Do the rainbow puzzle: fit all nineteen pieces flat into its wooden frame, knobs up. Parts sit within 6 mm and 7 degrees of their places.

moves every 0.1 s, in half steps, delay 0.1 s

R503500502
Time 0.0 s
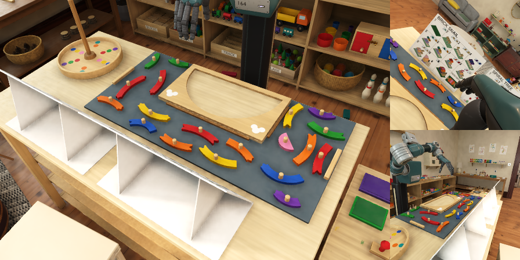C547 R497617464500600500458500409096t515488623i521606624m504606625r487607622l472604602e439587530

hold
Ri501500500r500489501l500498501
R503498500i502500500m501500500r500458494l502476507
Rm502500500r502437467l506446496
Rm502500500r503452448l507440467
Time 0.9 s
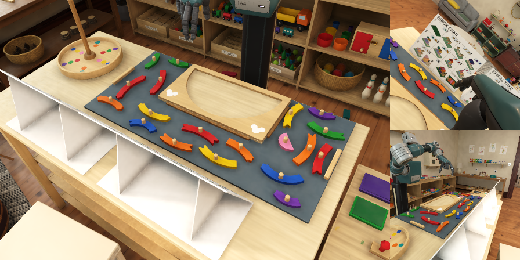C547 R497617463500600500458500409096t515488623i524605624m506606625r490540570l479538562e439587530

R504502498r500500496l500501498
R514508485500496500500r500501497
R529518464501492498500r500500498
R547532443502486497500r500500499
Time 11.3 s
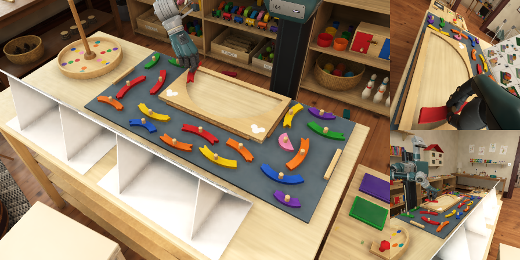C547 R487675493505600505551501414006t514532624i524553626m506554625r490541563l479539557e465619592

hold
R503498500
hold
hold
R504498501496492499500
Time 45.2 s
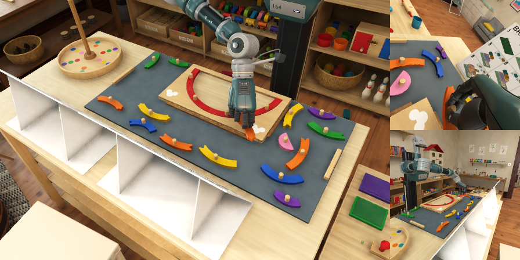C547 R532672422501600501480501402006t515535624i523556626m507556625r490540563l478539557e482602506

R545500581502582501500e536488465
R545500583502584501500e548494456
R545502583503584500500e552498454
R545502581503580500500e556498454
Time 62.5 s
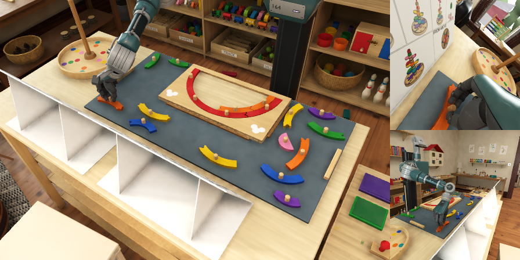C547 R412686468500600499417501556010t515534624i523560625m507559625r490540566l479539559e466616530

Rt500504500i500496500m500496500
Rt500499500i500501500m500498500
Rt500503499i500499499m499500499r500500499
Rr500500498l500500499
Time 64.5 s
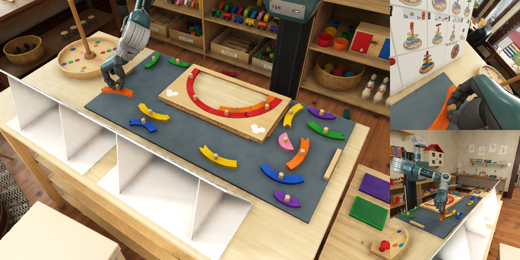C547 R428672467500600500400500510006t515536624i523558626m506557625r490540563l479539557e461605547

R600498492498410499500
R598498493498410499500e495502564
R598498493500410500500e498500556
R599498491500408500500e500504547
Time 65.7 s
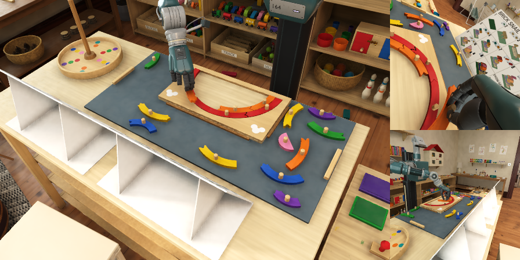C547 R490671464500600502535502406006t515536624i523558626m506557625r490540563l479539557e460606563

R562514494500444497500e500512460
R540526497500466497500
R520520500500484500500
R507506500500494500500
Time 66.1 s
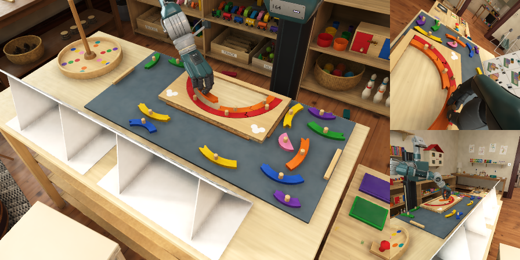C547 R499675463501600502561501420006t515536624i523558626m506557625r490540563l479539557e460608557

R503500500
hold
hold
hold
R500508500498496496500
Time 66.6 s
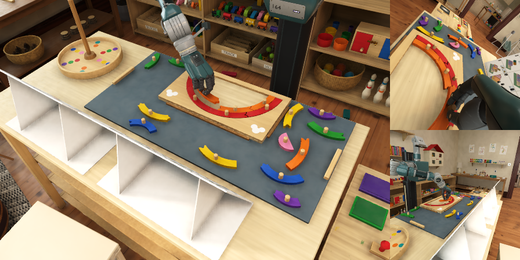C547 R499676463501600502561501421006t515536624i523558626m506557625r490540563l479539557e460609556

R499518502496490492500
R499522502
R500522500497498498500
R503522500
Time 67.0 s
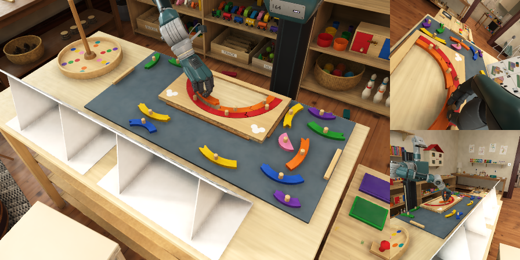C547 R499679463505600500565497424006t515536624i523558626m506557625r490540563l479539557e459612556

R502522501500500500500
R503516500
R504508498500498500500
R505504496500496500500
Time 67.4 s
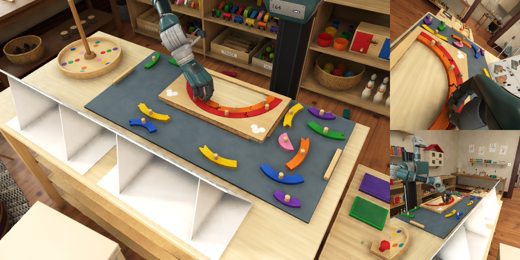C547 R499683462505600500565496424006t515536624i523558626m506557625r490540563l479539557e459615556

R506502495500496500500
R506500495500496500500
R505498496500496500500
R502500497
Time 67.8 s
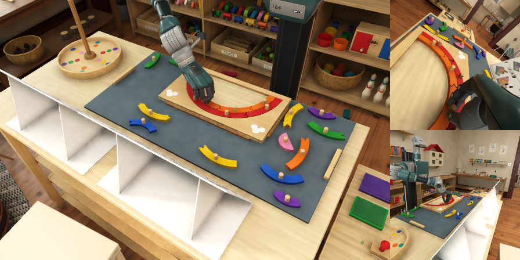C547 R499684461506600500567496426006t515536624i523558626m506557625r490540563l479539557e460615554

hold
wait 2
Rt500501500
R504502501t501500500i500499500m500499500
Rt500499500i500501500m500501500
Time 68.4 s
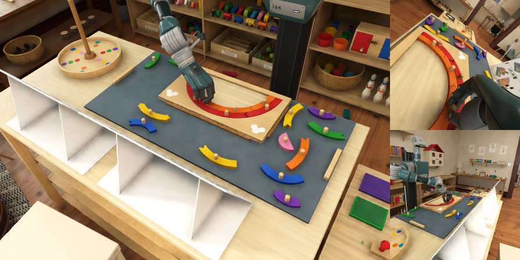C547 R499684461506600500568496427007t515535624i524558626m506557626r490540563l479539557e460615554

R503500502t500498500i500502500m500502500
R502494501t500497500i500503500m500503500
R502484501t500496500i500504500m500504500
R503468500t500495500i500505500m500507500r500500501l500500501
R504458501m500505500r500500502l500500502e500480503
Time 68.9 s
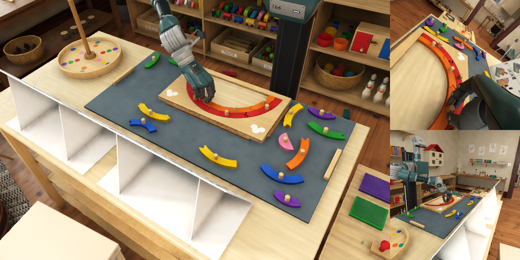C547 R499681461506600500568496427016t515531624i523563626m506562625r490540563l479539557e459614554

R504460501
R503468500r500500502
R503482500l500500501
hold
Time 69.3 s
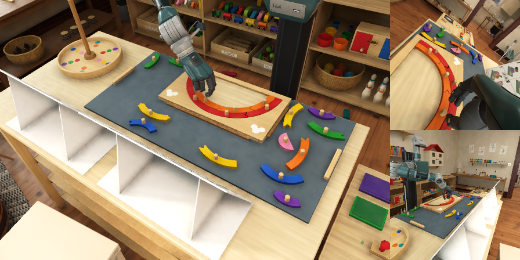C547 R499674461505600500568496427021t515529624i523565626m507565625r490540566l478539559e460611555

hold
hold
B500503500
B500512500
B500525500
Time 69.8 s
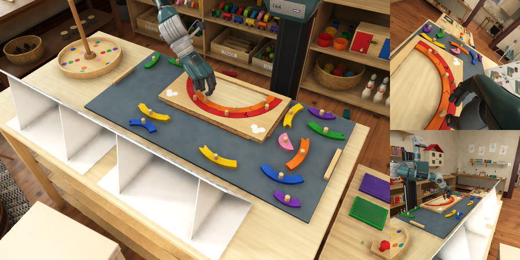C547 R500674460506600500568496427021t515529624i523565626m507565625r490540566l478539559e461611554

B500539501
B500550501
B500558501
B499562501
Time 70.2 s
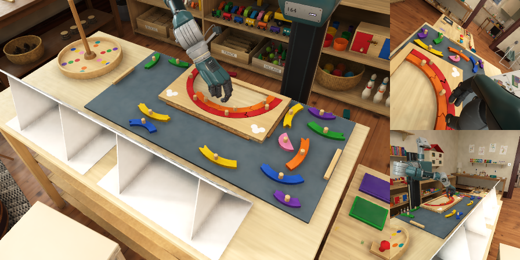C547 R518674448505600500568496427021t515529624i523565626m507565625r490540566l478539559e478611542

B499562501
B500560501
B500555501
B500547501
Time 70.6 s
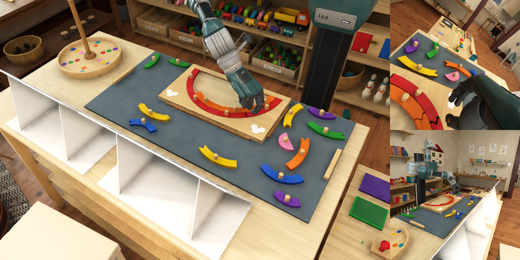C547 R538674435505600500568496427021t515529624i523565626m507565625r490540566l478539559e495611531

B500536501
B500524500
B500510500
hold
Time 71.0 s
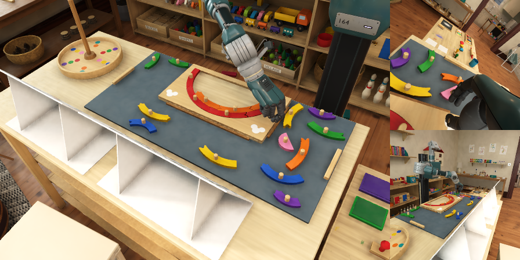C547 R550674427505600500568497427021t515529624i523565626m507565625r490540566l478539559e509611521

hold
hold
hold
hold
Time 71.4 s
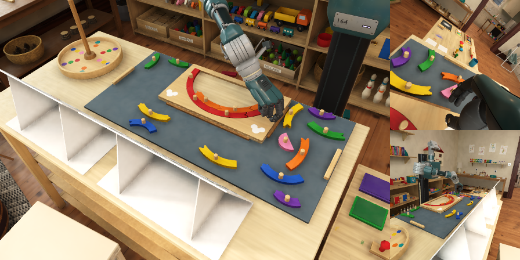C547 R549674427506600500568496427021t515529624i523565626m507565625r490540566l478539559e509611521

hold
R502500501
hold
hold
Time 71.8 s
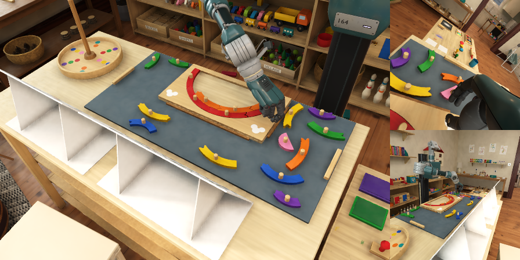C547 R549674427506600500568496427021t515529624i523565626m507565625r490540566l478539559e509611521

R512498487500490500500
R525498469500476503500
R548500439499454504500
R568500416499436504500e535518362
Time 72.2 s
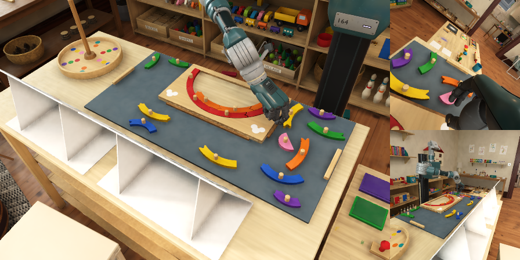C547 R554674420504600501581497441021t515529624i523565626m507565625r490540566l478539559e511613509

R576504404499428504500e555516344
R572508409498428506500
R556522434496446505500
R534534461498468503500
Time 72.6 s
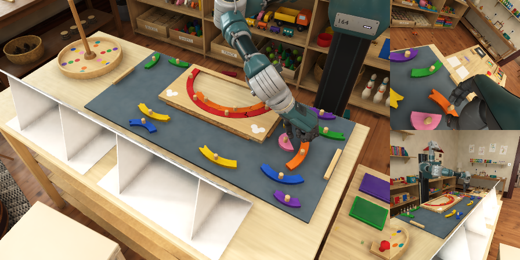C547 R569677402500600501599500487021t515529624i523565626m507565625r490540566l478539559e524617479

R514524485499484502500
R505508496
hold
hold
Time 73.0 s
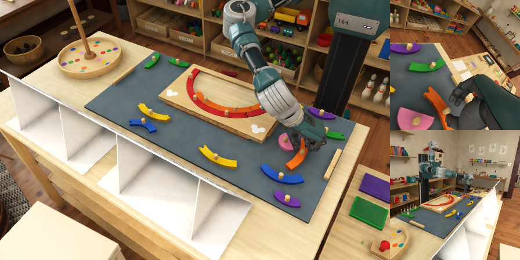C547 R570680400500600501600500494021t515529624i523565626m507565625r490540566l478539559e527620475

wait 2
R503510500
R501520498
R501526498
R502524501t500503500i500496500m500497500
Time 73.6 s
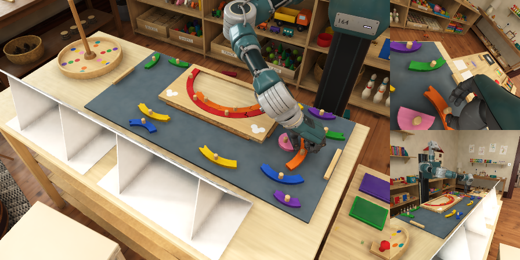C547 R570683399500600501600500494021t515529624i523565626m507565625r490540566l478539559e528622475

R503516502t500505500i500494500m500495500
R502506501i500493500m500494500
Rt500504500i500493500m500494500
R503500500t500504500i500493500m500494500
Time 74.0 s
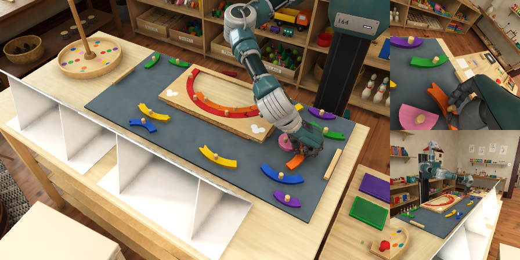C547 R570686399500600501600500494010t515533624i524559626m507559626r490540566l478539559e528623475

Rt500502500i500498499m500494500
Rt500499500m500494500
Rt501504499i499495499m500499499r500500499
Rm500501499r500500498l501500498
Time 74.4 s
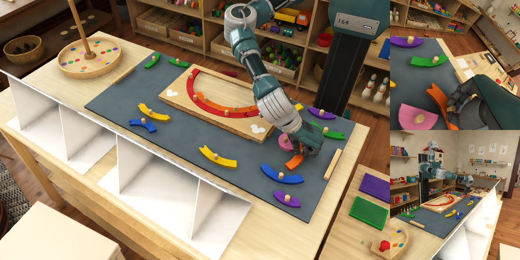C547 R570686399500600501600500494007t515533625i524556626m507553626r490540566l478539559e528623475

hold
Ri500497499r500501498
R502498501
R502490501
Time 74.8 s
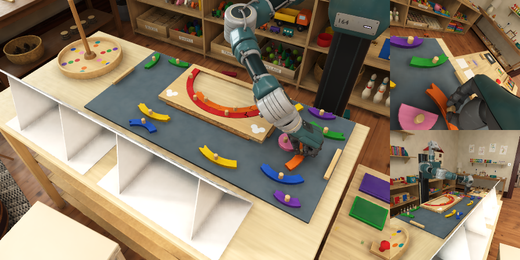C547 R570686399500600501600500494006t515534625i525555626m507555625r491541563l479539557e528623475

R503476502e498482499
R504458501
R500446503500502500500
R492448514500510500500
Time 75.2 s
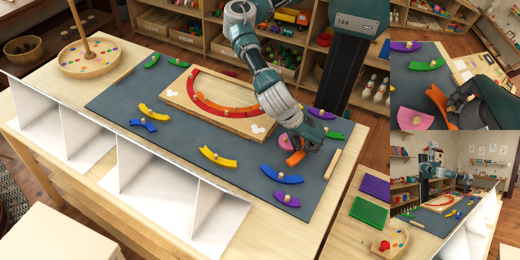C547 R570678399500600501600500493006t515534625i525555626m507555625r491541563l479539557e527619476

R479458529500524500500
R456472552500546500500e443474587
R434484576500564500500
R421492593500576500500e438472651
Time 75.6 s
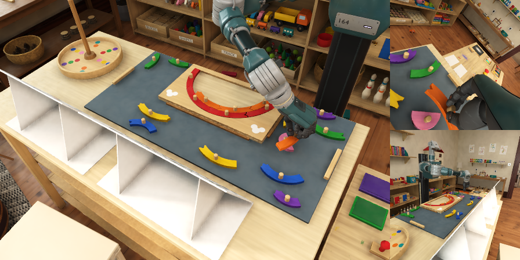C547 R561672410500600501593501462006t515534625i525555626m507555625r491541563l479539557e516613494

R416498600500584500500e455466658
R418498601500586500500
R418498601501586498500
R418498601501586498500
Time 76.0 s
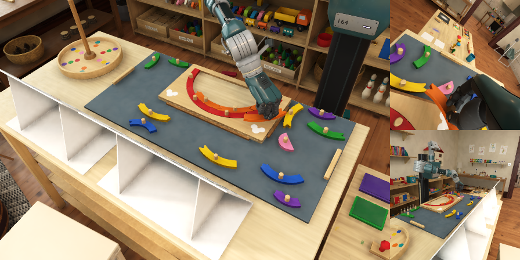C547 R541672432500600500552500415006t515534625i525555626m507555625r491541563l479539557e509607529

R417500602503586500500
R417500602503586500500
R415500601503586500500
R413498600503586500500
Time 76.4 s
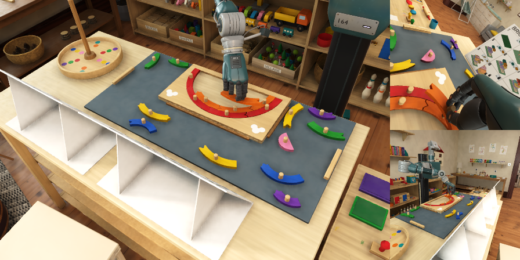C547 R523672454502600500490501400006t515534625i525555626m507555625r491541563l479539557e514611559

R412498602503586500500
R414500603503588500500
R414500603503586500500
R417500595502582501500
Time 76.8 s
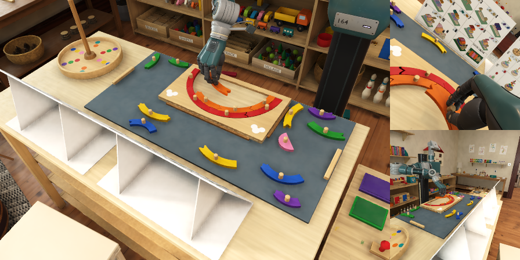C547 R504671475503600499432501426006t515534625i525555626m507555625r491541563l479539557e524617577

R426502587504574501500e528518533
R445514564504554501500
R466526539502534501500
R485534521503518500500
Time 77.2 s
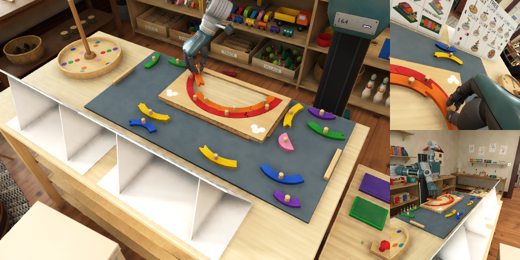C547 R491675489502600499408502460006t515534625i525555626m507555625r491541563l479539557e528620582

R495532506
R501520498502500501500
hold
hold
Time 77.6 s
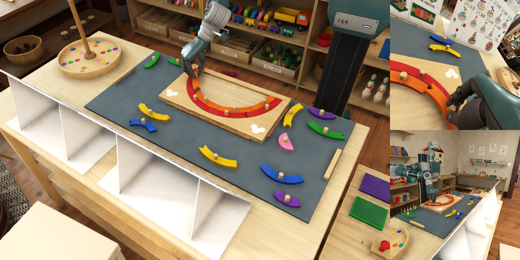C547 R490679490502600499407502462006t515534625i525555626m507555625r491541563l479539557e527619581

R503498502
hold
R504502501499500504500
R506504502498502509500
R506506502498502506500
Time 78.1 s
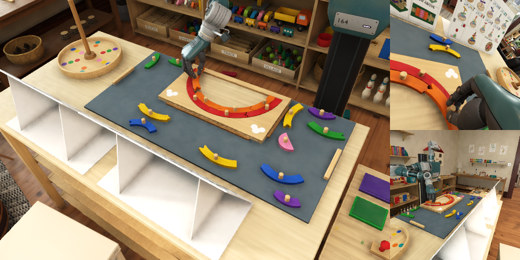C547 R491680490500600499407500462006t515534625i525555626m507555625r491541563l479539557e528619582

R504506501
R503510500
R503512500
R502512501
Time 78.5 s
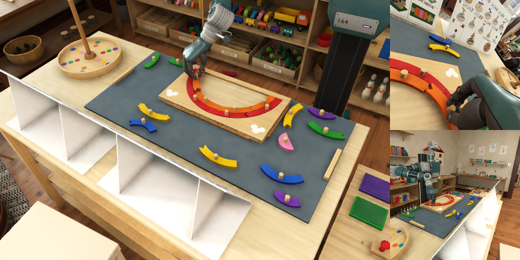C547 R491682490498600498407498463006t515534625i525555626m507555625r491541563l479539557e527619582

R502510501
R500506500
R500502500
hold
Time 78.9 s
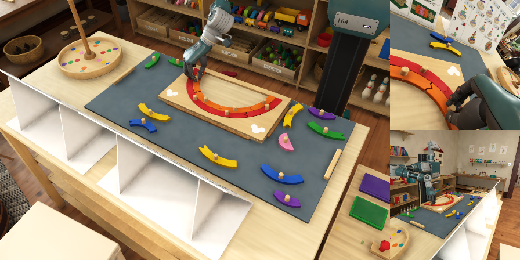C547 R491684490498600498407498463006t515534625i525555626m507555625r491541563l479539557e527619582

R504500501
hold
hold
R502500501t501503499l500500499
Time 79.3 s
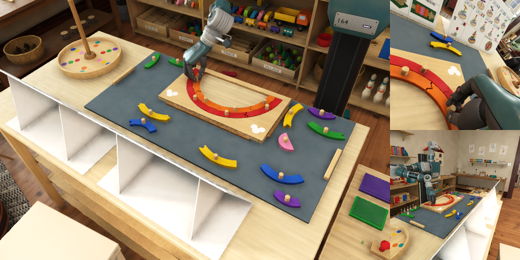C547 R491684490498600498407498463006t515534625i525555626m507555625r491541563l479539557e527619582

Rt500501500i500499500l500500499
Rt500499500i500501500m500501500l500500501
Rt500499500i500502500m500502500l500500501
R503492500t500498500i500502500m500503500
R503482500t500497500i500503500m500503500
R503468500t500495500i500507500m500506500r500500501
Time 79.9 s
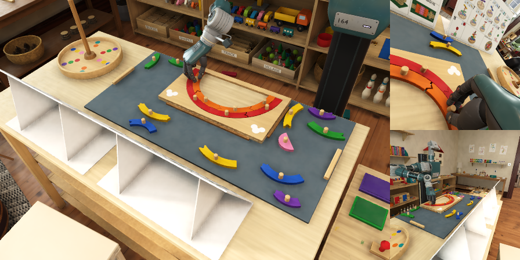C547 R491683490499600498407498463010t514532625i525557627m507557625r491541563l479539558e527619582

R502460497t500495500i499510500m500507500r500500502l500500501
R505464484500498500500t501498500i499507499
R509474462500496500500t501500500i499502499l500500501
R512484427500492500500r500499501l500500501
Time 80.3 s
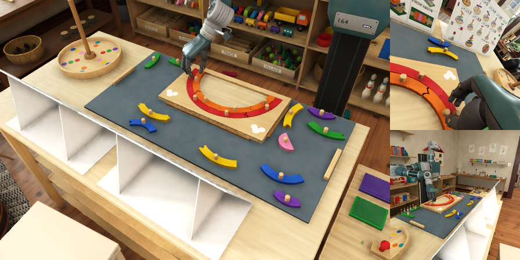C547 R491676488499600498407498462022t515527625i524565626m507565625r491541565l479539558e526618580

R517490396500488500500t500501500
R520494375500488500500
R523498368500486500500e447460374
R524500366501486498500
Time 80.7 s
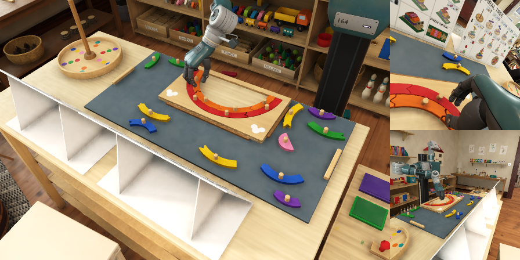C547 R495674465499600498411498455021t515528625i524565625m507565625r491540566l478539559e513611556

R523496365500486500500
R524498366500486500500
R524496366500486500500e494482374
R524496366500486500500e505484372
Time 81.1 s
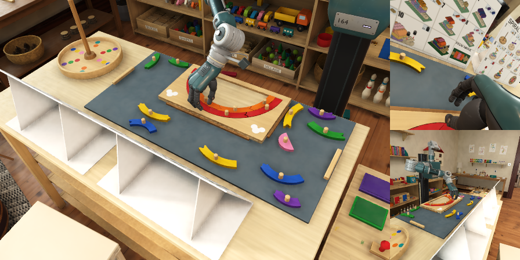C547 R500675435500600500416500445021t515528625i524565625m507565625r491540566l478539559e509605527

R523498368500486500500
R523502375500486500500
R521508388499488502500
R514522421499490502500
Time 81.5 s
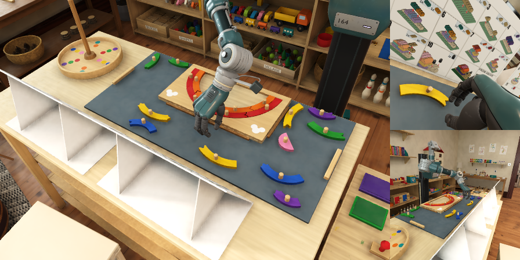C547 R505675407501600501422501437021t515528625i524565625m507565625r491540566l478539559e513606501

R507534453
R503524480
hold
hold
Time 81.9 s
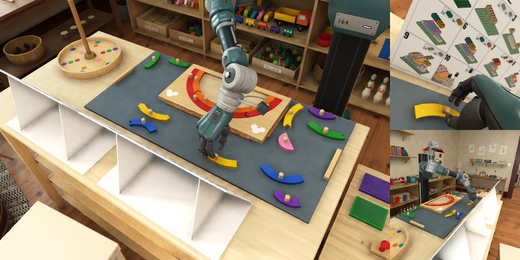C547 R506680397500600501424501435021t515528625i524565625m507565625r491540566l478539559e516609495

hold
R503510502500498500500e501498498
R503520502
R502524501
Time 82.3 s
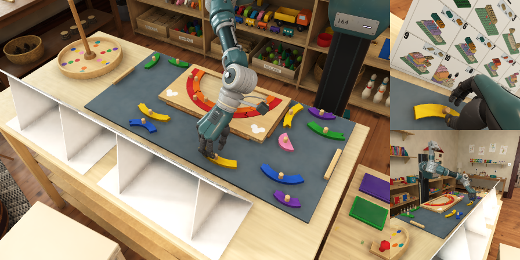C547 R506682398500600500425501434021t515528625i524565625m507565625r491540566l478539559e516609494

R502524501t500504500i500497500m500497500
R502516501t500507500i500495500m500495500
R502506501i500495500m500495500
Rt500506500i500495500m500495500
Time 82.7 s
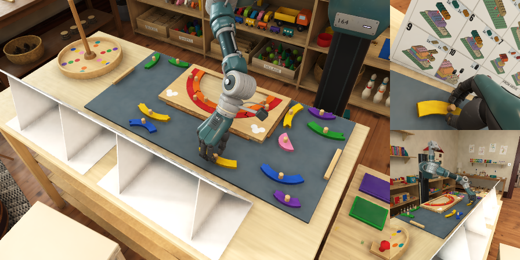C547 R506686398500600500425501434013t515533625i524561626m507561625r491540566l478539559e516611494

Rt500506500i500495500m500495500
Rt500502500i500494500m500495500
Rt500501499i500499500
Rt500507498i499497499m499498499
